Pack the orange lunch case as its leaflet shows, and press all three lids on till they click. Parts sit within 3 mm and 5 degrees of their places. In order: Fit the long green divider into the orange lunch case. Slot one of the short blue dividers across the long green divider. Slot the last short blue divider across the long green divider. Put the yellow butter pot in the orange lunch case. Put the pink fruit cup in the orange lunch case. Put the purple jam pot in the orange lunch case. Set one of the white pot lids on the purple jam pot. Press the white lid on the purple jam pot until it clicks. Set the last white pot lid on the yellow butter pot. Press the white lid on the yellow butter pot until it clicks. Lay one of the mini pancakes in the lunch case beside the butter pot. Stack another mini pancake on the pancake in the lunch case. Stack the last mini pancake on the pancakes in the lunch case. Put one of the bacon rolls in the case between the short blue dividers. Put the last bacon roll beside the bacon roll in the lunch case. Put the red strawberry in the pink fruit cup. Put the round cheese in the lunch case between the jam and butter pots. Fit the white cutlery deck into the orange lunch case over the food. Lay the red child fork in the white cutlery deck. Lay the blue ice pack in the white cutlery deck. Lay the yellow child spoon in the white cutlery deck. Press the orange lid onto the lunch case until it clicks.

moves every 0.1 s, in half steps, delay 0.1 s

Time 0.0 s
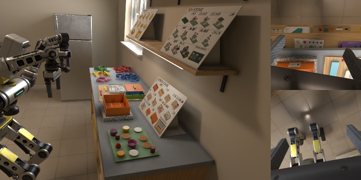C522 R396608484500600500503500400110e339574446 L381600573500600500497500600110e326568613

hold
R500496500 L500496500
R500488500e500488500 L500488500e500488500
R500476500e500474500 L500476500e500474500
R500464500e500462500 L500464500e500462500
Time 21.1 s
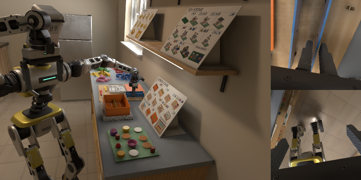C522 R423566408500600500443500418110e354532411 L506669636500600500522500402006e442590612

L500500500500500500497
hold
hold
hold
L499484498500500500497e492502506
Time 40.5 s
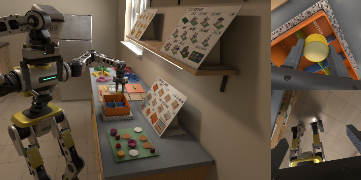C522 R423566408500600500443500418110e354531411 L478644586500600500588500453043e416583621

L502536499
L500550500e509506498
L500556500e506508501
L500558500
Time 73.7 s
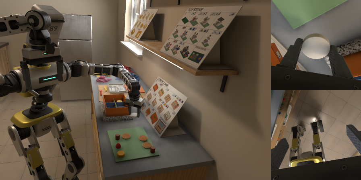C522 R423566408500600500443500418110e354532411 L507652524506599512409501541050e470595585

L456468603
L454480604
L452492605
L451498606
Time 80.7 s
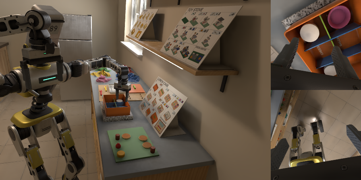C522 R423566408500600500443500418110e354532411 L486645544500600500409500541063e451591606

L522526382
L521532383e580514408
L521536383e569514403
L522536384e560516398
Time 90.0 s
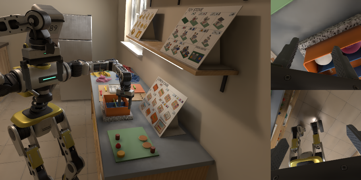C522 R423566408500600500443500418110e354531411 L495649525500600501409500541063e466593591

L567530397
L567530400
L567530400
L567530400
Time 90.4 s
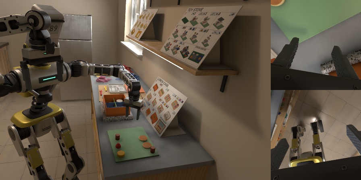C522 R423566408500600500443500418110e354531411 L509656503500600501409499541063e477598567

L567528400
L561526412
L549520432
L533512457
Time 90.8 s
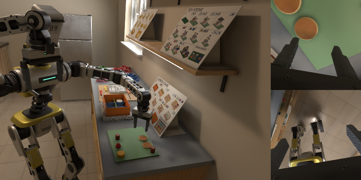C522 R423566408500600500443500418110e354531411 L521661484499600501409499541063e479601542

L517504482
hold
hold
hold
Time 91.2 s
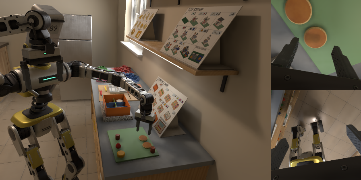C522 R423566408500600500443500418110e354531411 L523662482500600500409500541063e479601539

hold
L501520502500504500500
L501538502500510500500
L501546502500510500500
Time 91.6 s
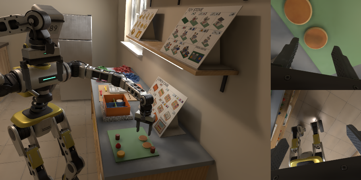C522 R423566408500600500443500418110e354531411 L524666482500600500410500544063e479603538

L501542502500508500500
L501532502
L500522500
L502510499
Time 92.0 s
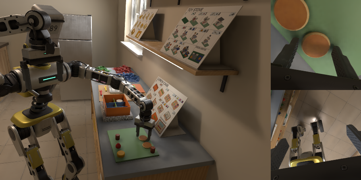C522 R423566408500600500443500418110e354531411 L524673483500600500412500547063e478606537

L500504500500500500497
hold
L500500500500500500497
hold
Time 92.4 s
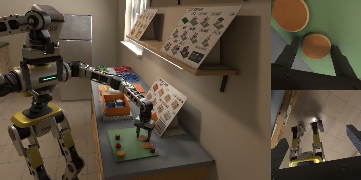C522 R423566408500600500443500418110e354531411 L524673483500600500412500547057e478606537

L500500500500500500497
hold
L500500500500500500497
hold
L498494501
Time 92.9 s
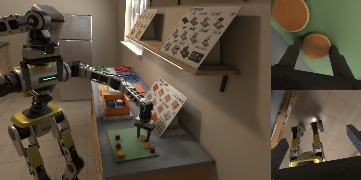C522 R423566408500600500443500418110e354531411 L524673483500600500412500547052e478606537

L495468506500500500497
L488440520
L470436549
L449448578500500500497
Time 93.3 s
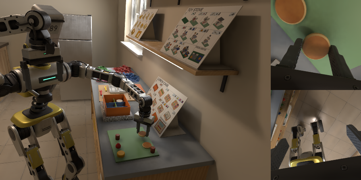C522 R423566408500600500443500418110e354531411 L520664487501600500412500547050e479602547

L438458596
L433464603
L431466604500500503500
L430466602500500503497
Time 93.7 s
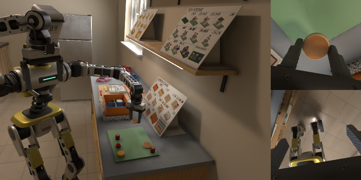C522 R423566408500600500443500418110e354532411 L506655509501600500412501547049e475598574

L431468604
L431468604
L430472605
L428480606501500502497
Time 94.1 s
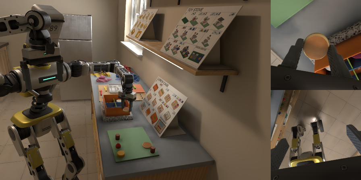C522 R423566408500600500443500418110e354532411 L491648531501600500412501547047e461593597

L428490606
L429496608e391478582
L429498608e376482571
L430500605e364482560
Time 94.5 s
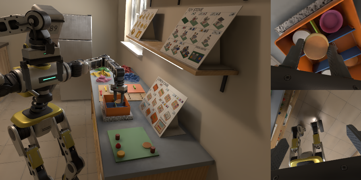C522 R423566408500600500443500418110e354532411 L476646554501600500412501547046e437588615

L430502605e355478544
L431500604e352482528
L442498588e375490511
L456500567
